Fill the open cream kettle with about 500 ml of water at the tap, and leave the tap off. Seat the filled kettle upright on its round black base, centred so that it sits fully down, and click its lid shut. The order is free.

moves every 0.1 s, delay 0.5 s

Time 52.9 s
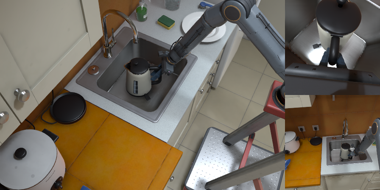C556 R519838509448586501502500600024e596684477

R496458469
R497452465
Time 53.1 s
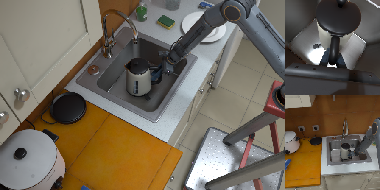C556 R519838509448586501502500600024e596684477

R498451464
R497450467
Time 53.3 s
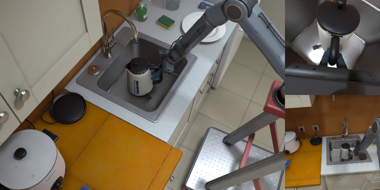C556 R519835507449586502503500600024e597682476

R497447475499499504500
R497442482
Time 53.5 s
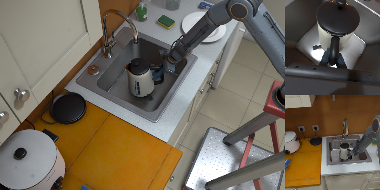C556 R520828501450586501502499600024e599677471

R496439489
R495439491
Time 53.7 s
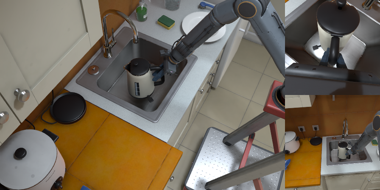C556 R520819493450586502502499600024e602669465

R491445489
R485454486
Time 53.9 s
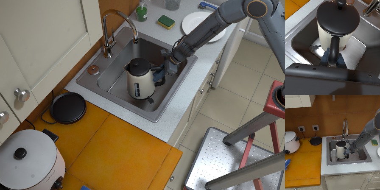C556 R520810486450587501502499600024e606663458

R482468486
R484480488
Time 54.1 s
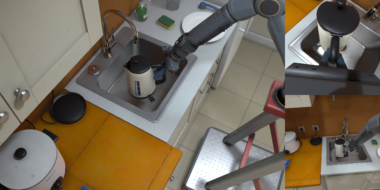C556 R520799483450587501501500600023e613656453

R490490493
hold
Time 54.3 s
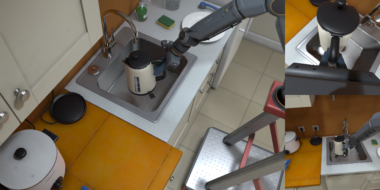C556 R520788480450587501501500600023e619651448

hold
hold
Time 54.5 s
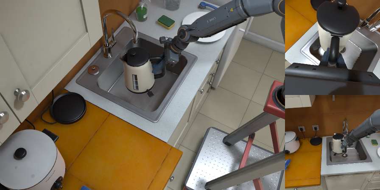C556 R517781477450587501501500600023e623649445

R492493498500499504500
R483493495500498504500
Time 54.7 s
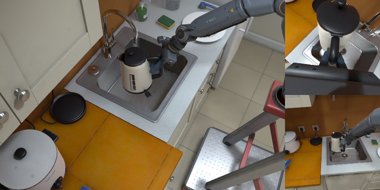C556 R514779475450586501501500600023e623648443

R472494491500497504500
R463494488500496506500
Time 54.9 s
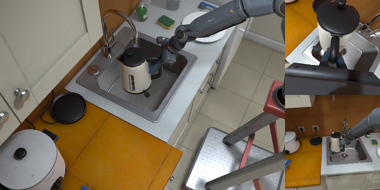C556 R514779475449586500501500600023e623648443

R454494485500496507500
R451493485500496505500
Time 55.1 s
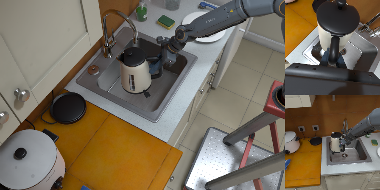C556 R514779475449586500501500600023e623648443

R449494484500495505500
R448493483500494506500
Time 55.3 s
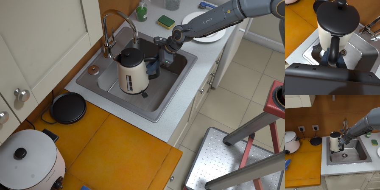C556 R509779474449586500499500600023e621649443

R449493484500495506500
R449493484500495506500
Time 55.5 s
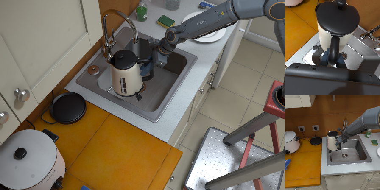C556 R500779471447585497495500600023e616652444

R448493483499495507500
R448493484499495506500
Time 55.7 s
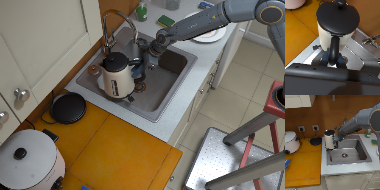C556 R490779468448586496492500600023e610656444

R449494484500495506500
R449494484499495506500
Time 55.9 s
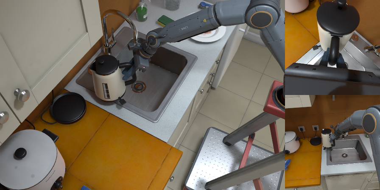C556 R479779465447585494488499599023e603661444

R449493483499495506500
R449495485499495507500
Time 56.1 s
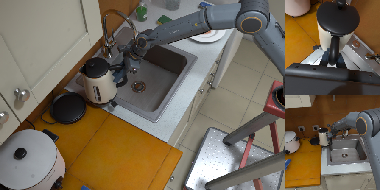C556 R468779461447584492484500599023e596666443

R455500486499496507500
R465505488499497506500
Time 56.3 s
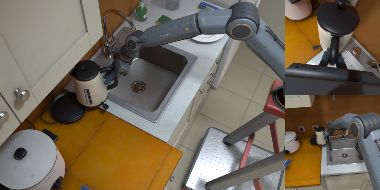C556 R457779458447584489480500598023e589673443

R480508495
R492507498
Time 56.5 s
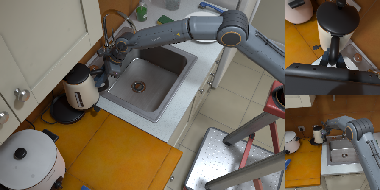C556 R446780454447584487476500597023e583681442

R498502500
hold
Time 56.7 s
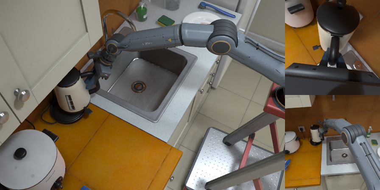C556 R436780451446583485472499596023e576691442

R499494500498499505500
hold
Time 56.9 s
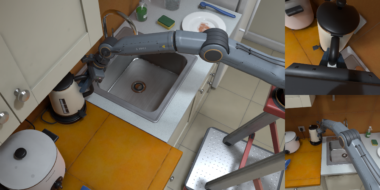C556 R429783449446583485471498596023e571701441

hold
R499493500499501504500
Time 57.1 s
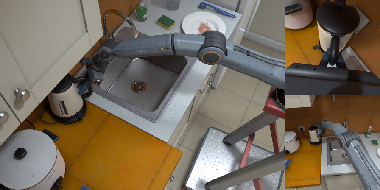C556 R429786449445582485471498596024e569704441

hold
R499496500
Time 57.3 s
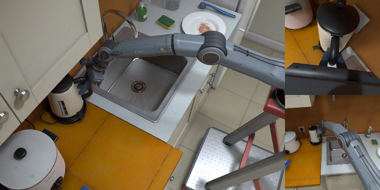C556 R429786449445582485471498596023e569705441

R499501501498499502500
R499504500
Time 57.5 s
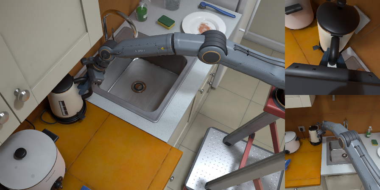C556 R429787449444582484470499595023e570704442

R499504500498500503500
R499502499
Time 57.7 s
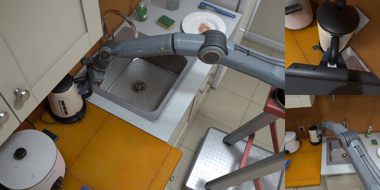C556 R429786449444581484471498596023e570704441

R499502500
R498503500500500501524
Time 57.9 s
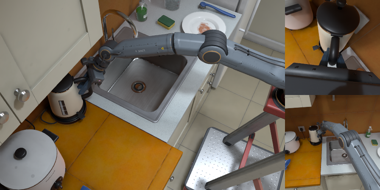C556 R429787449444581484471499596023e570704442

R497502499
hold
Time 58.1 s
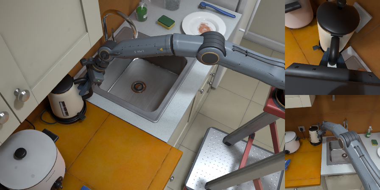C556 R429789449445582483470500595023e569706442

hold
hold
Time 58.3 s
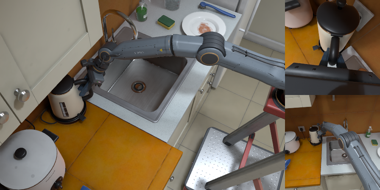C556 R429791449445582483471500596024e569707442

hold
hold
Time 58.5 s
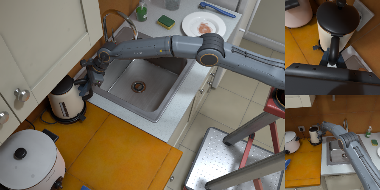C556 R428790449446583484471500596023e568708442

hold
hold
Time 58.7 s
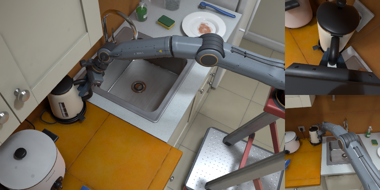C556 R428791449446582484471500596023e568709442

hold
R508496502
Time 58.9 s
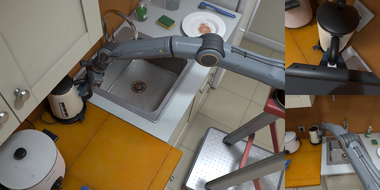C556 R428791449445582484471500596034e568708442

R516491505
R527483509
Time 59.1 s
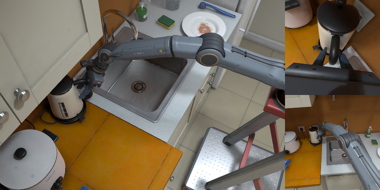C556 R428791449445582483471500596048e568708442

R537479511
R544474513
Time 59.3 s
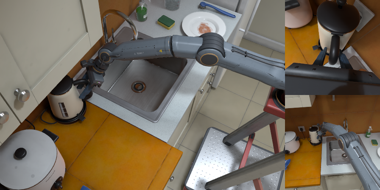C556 R428791449445582483471500596048e568708442

R545474513
R546474514
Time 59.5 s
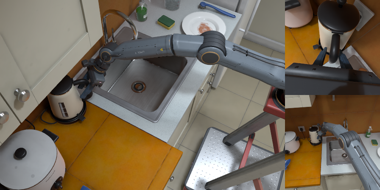C556 R430790450444581483471500596048e569706442

R546473514
R544475514
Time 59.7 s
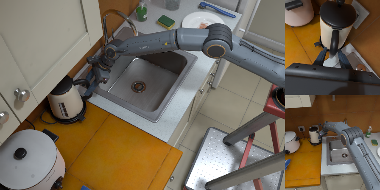C556 R437786452444581483471500596048e573697443

R540477512
R530482509
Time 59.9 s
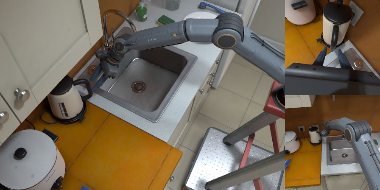C556 R447780455444581483471499596048e580685444

R520488506
R510496503
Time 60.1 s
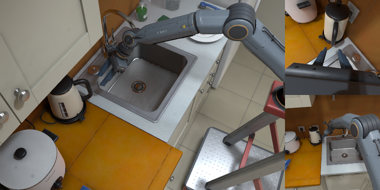C556 R457774458444581483471499596048e588675444

hold
hold
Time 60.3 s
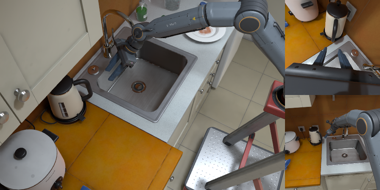C556 R466769461444581483471499596048e595667445

hold
hold
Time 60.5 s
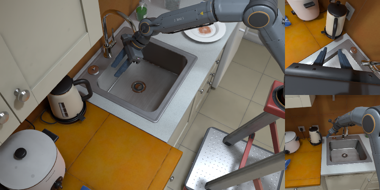C556 R472765462444581483471499596048e601662445

hold
hold
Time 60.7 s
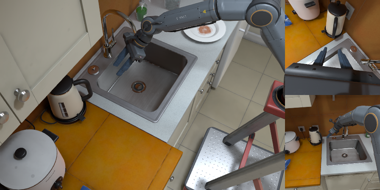C556 R474765463444581483471499596048e604660445

hold
hold
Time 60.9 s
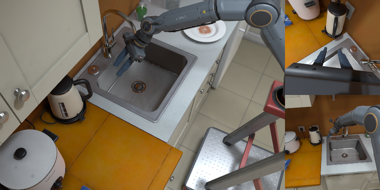C556 R474765463444581483471500596048e603661445

hold
hold
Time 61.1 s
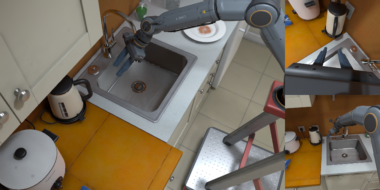C556 R474765463445582483471500596048e603661445

hold
hold
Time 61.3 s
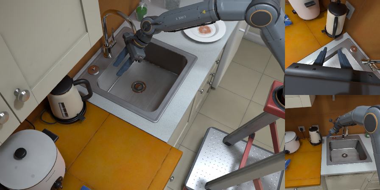C556 R474765463445582483471500596048e603661445

hold
hold
